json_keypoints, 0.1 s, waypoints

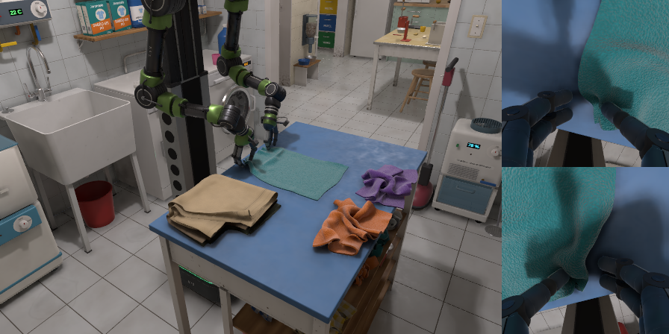R 305 -99 880, 0 0 -100, -20 -98 0, 33, tips 0 -27 146, 12 23 146, -12 23 146. L 309 90 880, 0 0 -100, 21 -98 0, 32, tips 0 27 146, 12 -23 147, -12 -21 147. Base. Camera 1110 -1167 1638, -51 70 -51, 82 57 -3
{"right": {"points": [304.7, -98.5, 1000.1, 310.0, -72.9, 880.1, 299.3, -124.8, 880.2], "thumb": [0.0, -27.2, 145.5], "index": [11.5, 22.8, 146.4], "middle": [-11.5, 23.0, 146.5]}, "left": {"points": [309.1, 90.3, 1000.1, 314.5, 64.8, 880.1, 303.4, 115.4, 880.0], "thumb": [0.0, 26.7, 145.8], "index": [11.5, -23.1, 146.9], "middle": [-11.5, -21.3, 146.8]}, "base": [0.0, 0.0, 0.000]}

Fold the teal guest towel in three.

{"right": {"points": [304.7, -104.0, 999.0, 311.9, -70.4, 878.9, 297.2, -138.2, 879.1], "thumb": [0.0, -37.1, 145.5], "index": [11.5, 29.2, 146.5], "middle": [-11.5, 29.3, 146.5]}, "left": {"points": [307.3, 94.7, 998.9, 315.0, 63.5, 878.9, 300.6, 126.3, 878.9], "thumb": [0.0, 35.7, 145.8], "index": [11.5, -26.1, 146.9], "middle": [-11.5, -26.4, 146.8]}, "base": [0.0, -0.2, 0.000]}
